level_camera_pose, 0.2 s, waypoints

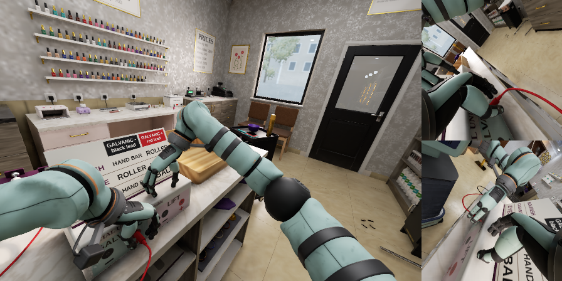R -96 279 343, 2 100 2, -76 2 -66, 42, tips 12 12 105, 19 66 105, 5 66 105. L -117 342 246, -2 100 1, -64 0 -77, 24, tips 12 -21 105, 20 -58 105, 5 -57 105. Base. Camera 1282, 4 36 93, 99 -10 0
R476570336502600502424502434042t500500500i500500500m500500500 L471586312498600501436500423024t500500500i500500500m500500500 B500500500

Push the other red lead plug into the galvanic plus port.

R477570336503600502425504434043i502501500m501501501 L472584311498600501435500424027t501501500i500499500m500499501
